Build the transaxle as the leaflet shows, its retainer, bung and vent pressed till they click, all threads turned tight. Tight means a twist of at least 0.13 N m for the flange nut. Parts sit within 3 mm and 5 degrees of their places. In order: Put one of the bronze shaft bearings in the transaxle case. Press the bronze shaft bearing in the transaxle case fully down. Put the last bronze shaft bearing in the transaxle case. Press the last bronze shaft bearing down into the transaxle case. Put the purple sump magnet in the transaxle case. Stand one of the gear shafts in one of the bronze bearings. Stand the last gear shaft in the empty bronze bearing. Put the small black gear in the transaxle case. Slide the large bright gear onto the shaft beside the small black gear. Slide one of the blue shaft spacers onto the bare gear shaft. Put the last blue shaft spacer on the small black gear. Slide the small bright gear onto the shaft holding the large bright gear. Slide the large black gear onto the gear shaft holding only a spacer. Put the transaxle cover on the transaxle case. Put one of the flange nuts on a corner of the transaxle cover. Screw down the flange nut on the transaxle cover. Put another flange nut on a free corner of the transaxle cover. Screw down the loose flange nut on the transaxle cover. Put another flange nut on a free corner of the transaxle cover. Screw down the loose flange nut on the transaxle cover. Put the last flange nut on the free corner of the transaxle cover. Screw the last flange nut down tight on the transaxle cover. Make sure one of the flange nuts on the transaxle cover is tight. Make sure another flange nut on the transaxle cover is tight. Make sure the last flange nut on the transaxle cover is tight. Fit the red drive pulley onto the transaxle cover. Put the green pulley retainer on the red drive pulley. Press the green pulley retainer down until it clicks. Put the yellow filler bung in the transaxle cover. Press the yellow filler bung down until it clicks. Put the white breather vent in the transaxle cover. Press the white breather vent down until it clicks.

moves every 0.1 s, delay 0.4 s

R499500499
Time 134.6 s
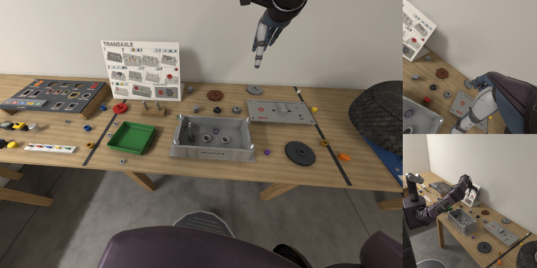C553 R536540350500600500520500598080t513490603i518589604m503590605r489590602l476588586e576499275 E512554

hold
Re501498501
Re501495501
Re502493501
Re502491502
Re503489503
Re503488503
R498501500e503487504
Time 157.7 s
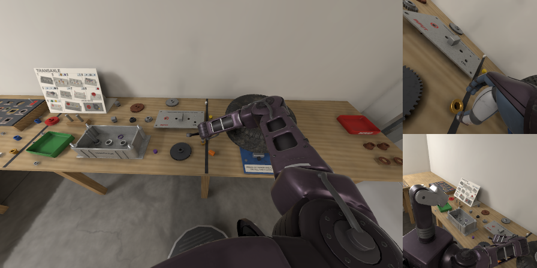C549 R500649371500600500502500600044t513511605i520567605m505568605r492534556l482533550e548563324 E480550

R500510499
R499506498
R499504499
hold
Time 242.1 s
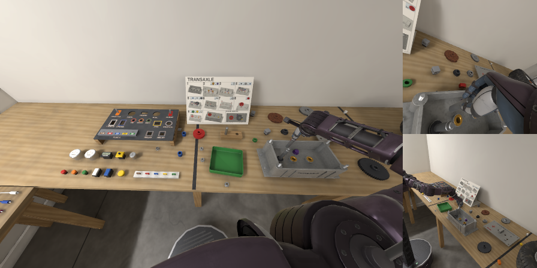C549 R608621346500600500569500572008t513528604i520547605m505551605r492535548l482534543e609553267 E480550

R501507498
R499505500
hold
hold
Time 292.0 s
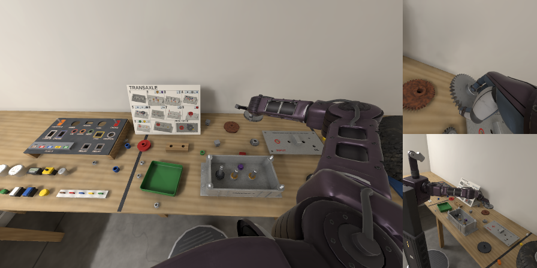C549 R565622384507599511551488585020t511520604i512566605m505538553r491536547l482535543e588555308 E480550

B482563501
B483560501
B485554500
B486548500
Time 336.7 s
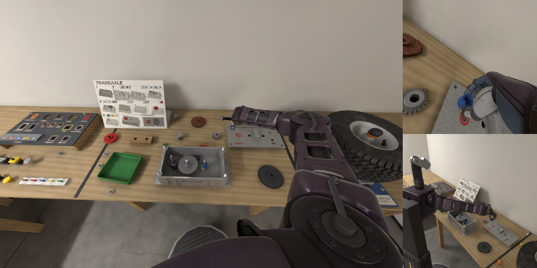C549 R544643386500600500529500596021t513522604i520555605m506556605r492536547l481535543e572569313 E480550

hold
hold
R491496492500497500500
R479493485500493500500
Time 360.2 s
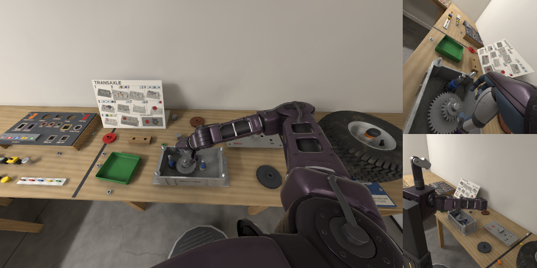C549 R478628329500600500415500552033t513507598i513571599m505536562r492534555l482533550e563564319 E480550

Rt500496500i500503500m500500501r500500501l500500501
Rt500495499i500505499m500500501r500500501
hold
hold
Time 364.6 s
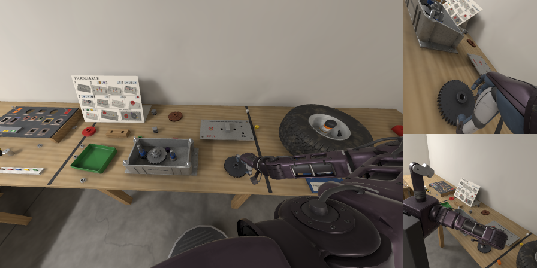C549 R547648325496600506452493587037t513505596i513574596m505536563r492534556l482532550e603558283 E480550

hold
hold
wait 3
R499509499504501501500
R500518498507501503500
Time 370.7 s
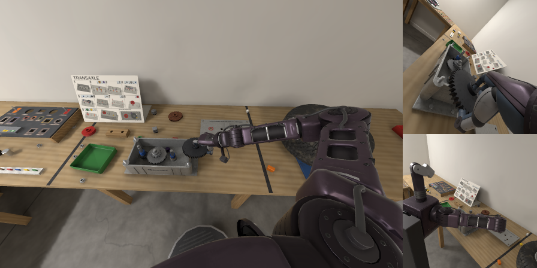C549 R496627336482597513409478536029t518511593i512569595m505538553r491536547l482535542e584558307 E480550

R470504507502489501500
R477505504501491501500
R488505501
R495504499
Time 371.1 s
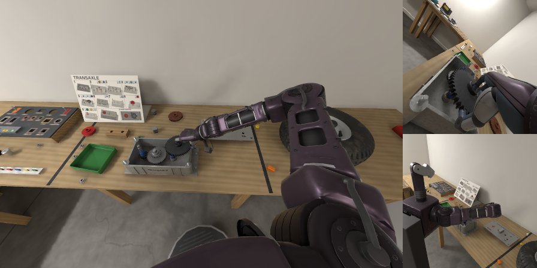C549 R477627341478597511403477512029t517511593i512569595m505538553r491536547l482535542e563552320 E480550

R500503498501500501500
R500501498
Rt500528490
hold
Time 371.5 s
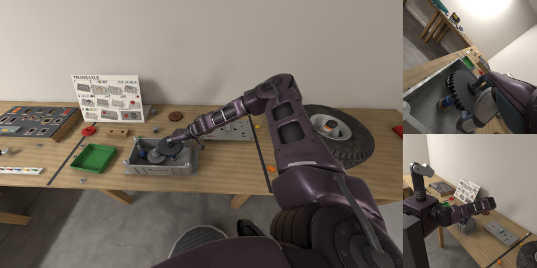C549 R469631343477597509403477502029t515511593i512569595m505538553r491536547l482535542e548548325 E480550

hold
hold
hold
hold
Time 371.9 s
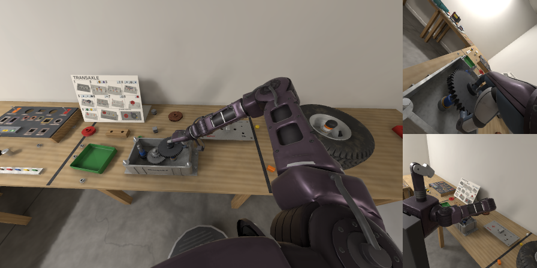C549 R468633343477597510403477501029t515511593i512569595m505538553r491536547l482535542e548551325 E480550

R500496498
hold
R500495498
hold
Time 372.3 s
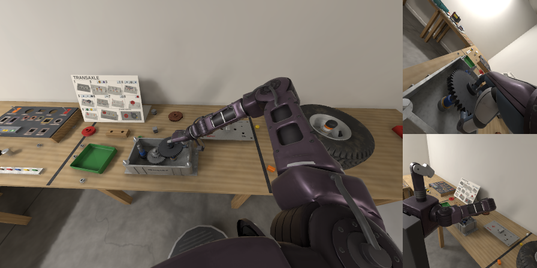C549 R468633343477597510403477501029t514511593i513569595m505538553r491536547l482535542e548551325 E480550

R500496498
hold
hold
hold
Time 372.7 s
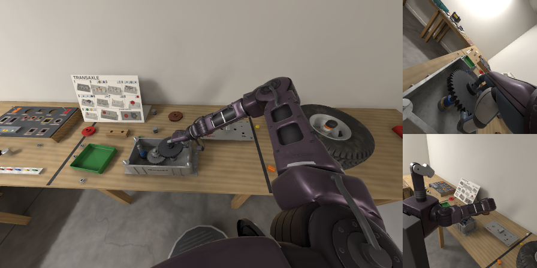C549 R468632343477597510403477501029t513511593i513569595m505538553r491536547l482535542e548551325 E480550

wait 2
R500503496499500502500
R500510494497500502500
R500511494
R499507497
R499504498
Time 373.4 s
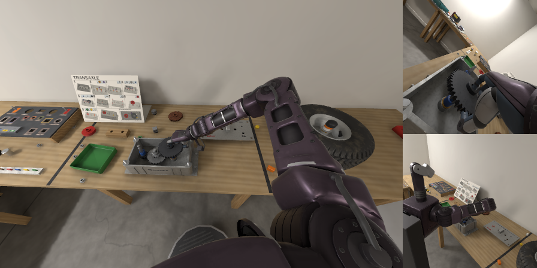C549 R468633343477597510403477501029t513511593i513569595m505538553r491536547l482535542e548551325 E480550

R500502498
hold
hold
hold
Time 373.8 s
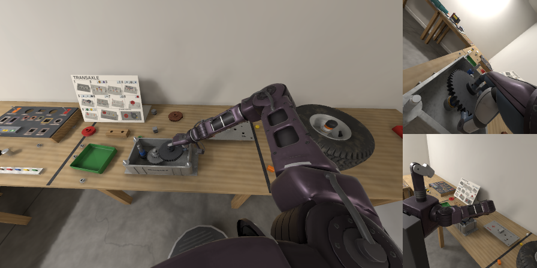C549 R468638342476597507403476502029t513511593i513569595m505538553r491536547l482535542e547555325 E480550

R499499498t501515497i502484496
Rt500499500i500499500
Rt499498500i500502503
Rt500496501i500503505
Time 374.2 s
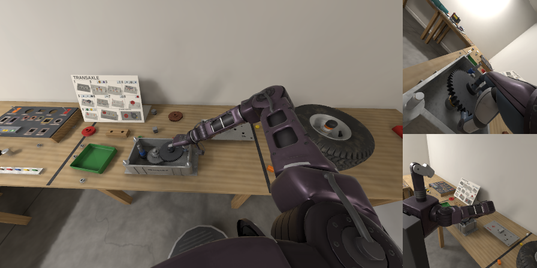C549 R468639342476597507403476502029t513511593i513569595m505538553r491536547l482535542e547556325 E480550

R501495499t500495503i500502502m500500502r500499501l500499501
R500487499i500501498m500499505l501498502
R500480499t500498501i499501497m500498506r500500504l500499503
R500476498i499502498m500499506r500499504l501498504
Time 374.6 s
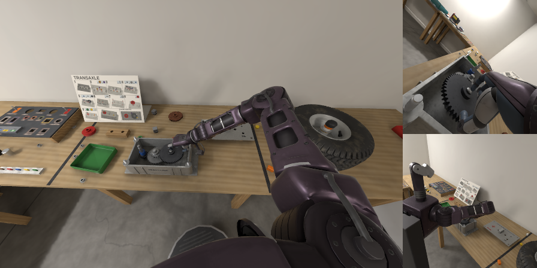C549 R468639342475597507403475502031t513510593i513570597m505538553r491536547l482535542e547557325 E480550

R500478498m500500505r500499506l500499505
R500482498
R499488498r500500504
R499495499r500500502l500500501
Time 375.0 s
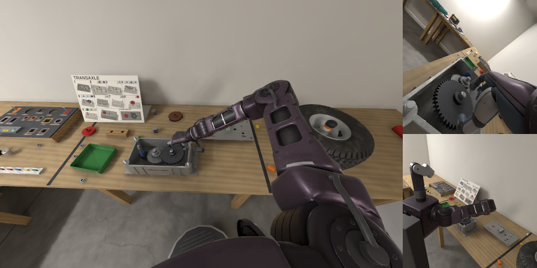C549 R468633342475597508403475502036t513505596i513572596m505536558r492535549l482534545e548553325 E480550

hold
hold
Rl501500501
hold
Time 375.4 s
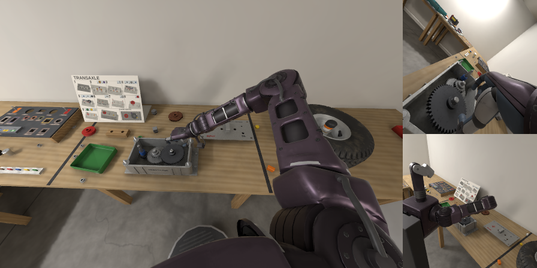C549 R468626342476597507403475502036t513505595i513573596m505536562r492534555l482533549e549546325 E480550

R499500499
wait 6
Ri500501501
Rt500497504i499505505
Rt501491508i499510508
Rt502487508i500510507
Rt502489504i501507503
Rt499494500i501505500
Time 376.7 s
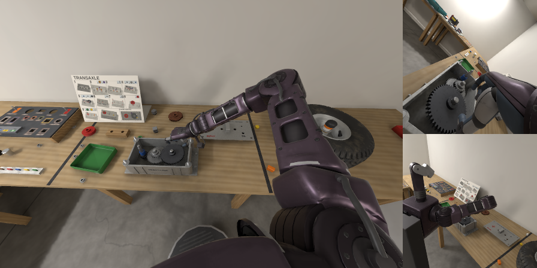C549 R468627342476597507403475502037t513505595i513574597m505536562r492534556l482533550e548546325 E480550

Rt498497499
hold
hold
hold
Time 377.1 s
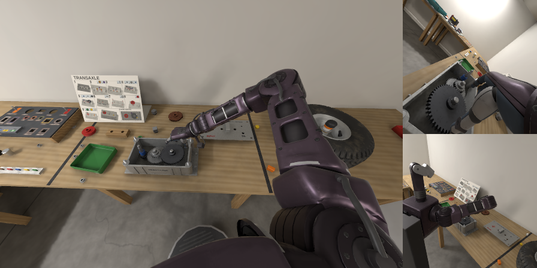C549 R468627342476597507403475502057t515492604i512586604m505536562r492534556l482533550e548546325 E480550

hold
R506501503499504499500t500507501i500493501
R513503509499509498500t500514503i500486503r500500499l500500499
R521504515499513498500t500506501i500494501r500499500l500501500
R525504519499516498500r500499500
R528505521499519497500i500503499r500500501
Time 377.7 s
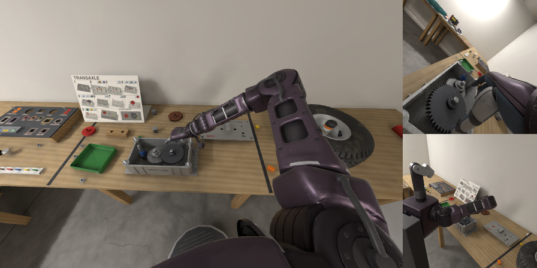C549 R468627342476597507403475502060t512490603i512589604m505536562r492534556l482533550e548546325 E480550

R529506521499520497500i500502500r500501500
R528506521499519497500l500499500
R528505522498519497500e517510492
R528505522498519498500e514507493
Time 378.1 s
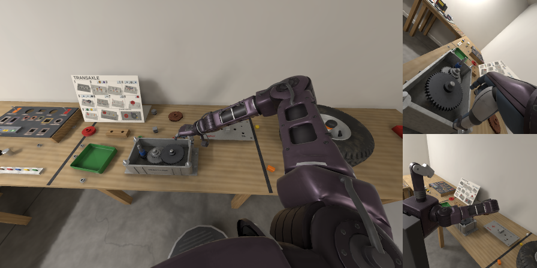C549 R478629349481598510405479523048t513498605i512580605m505536562r492533556l482533550e556549323 E480550

R529506523498520499500
R529505523498520499500
R528505522497519499500
R528506522497519499500
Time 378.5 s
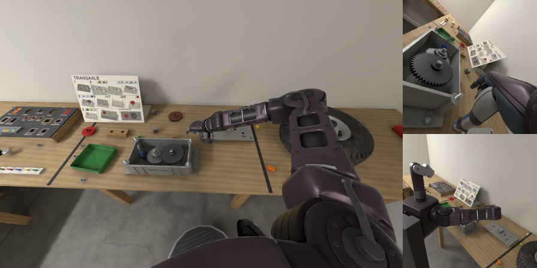C549 R490631359488599511414484549049t512497604i512582605m505536562r492534555l482533550e565555320 E480550

R528506522497519499500
R529505522497520499500
R529505522497519499500
R529505522497519499500e496501502
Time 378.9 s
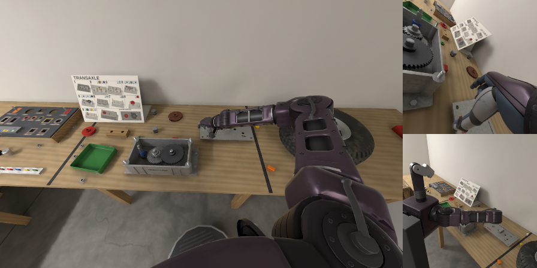C549 R503634369492599510432487572049t512497604i512582606m505536562r492534555l482532550e570558317 E480550

R528506522497519498500e494502503
R528505523498519498500e492502504
R528505522498519499500
R527504521498518499500
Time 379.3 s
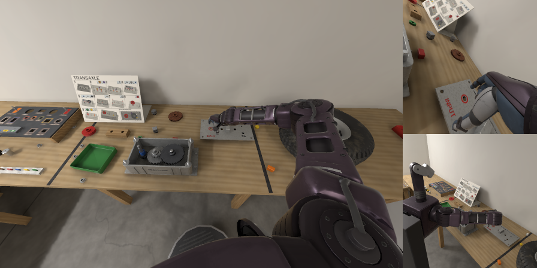C549 R516637379496600507455492589049t512497604i512582606m505536562r492534555l482532550e571560316 E480550

R524505519497516499500
R519504516498514499500
R516504512499511499500
R510505507500507499500
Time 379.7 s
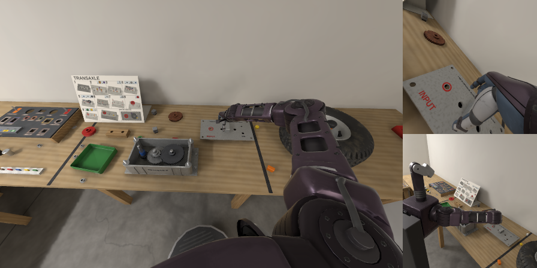C549 R528640389499600503482497598049t512497604i512582606m505536562r492534555l482532550e568561318 E480550

R505505503500504499500
R502504501
R500503499
R499501499500500500500
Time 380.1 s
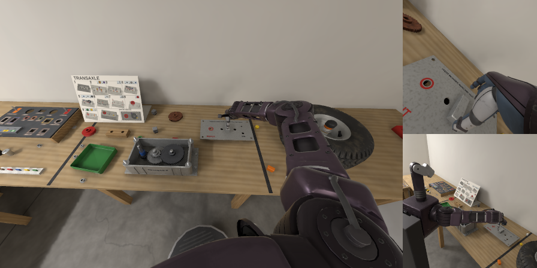C549 R536642395500600500500500600049t512497604i512582606m505536562r492534555l482532550e563564319 E480550

hold
hold
hold
hold
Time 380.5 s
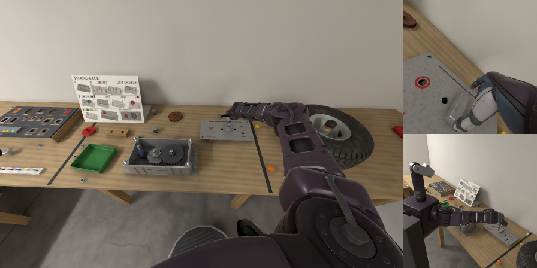C549 R537644396501600500502500600049t512497604i512582606m505536562r492534555l482532550e561566320 E480550

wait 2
R500509497
R500518497
R500520497
R500517498
R500512499
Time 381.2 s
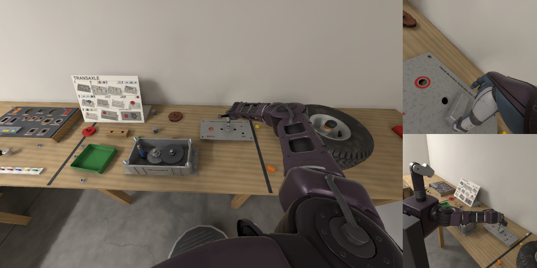C549 R537644396500600500502500600049t512497604i512582606m505536562r492534555l482532550e561566320 E480550

R500507499
hold
R499500498
hold
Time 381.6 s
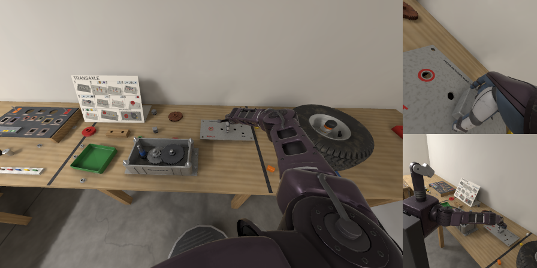C549 R537653396500600499502501600049t512497604i512582606m505536562r492534555l482532550e558571319 E480550

hold
Rt500505500i500496500
hold
Rt500505500i500496500
